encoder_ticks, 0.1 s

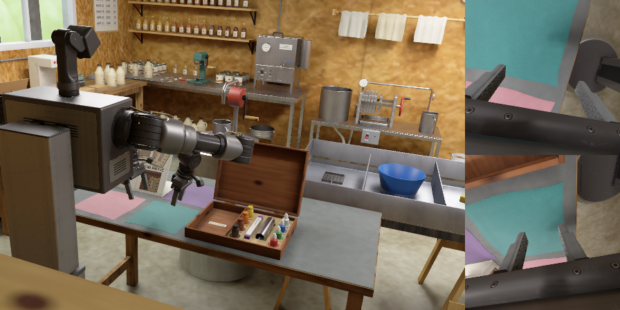R joints 69 38 -87 108 -71 -13 66, 458 -185 131, 1 26 -97, -100 3 -1, 49. L joints 72 11 -91 93 -71 -14 75, 464 1 132, 0 -26 -97, -100 4 0, 110. Torso joints 859. Base. Camera -1084 -896 924, 90 28 -32, 32 -95 6
2834,2486,1059,3273,1244,1900,2797,49,2871,2176,1010,3107,1240,1886,2904,110,859,0,0,2048

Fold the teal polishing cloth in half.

2834,2487,1059,3276,1243,1900,2799,49,2872,2176,1010,3110,1239,1886,2906,110,859,50,0,2049
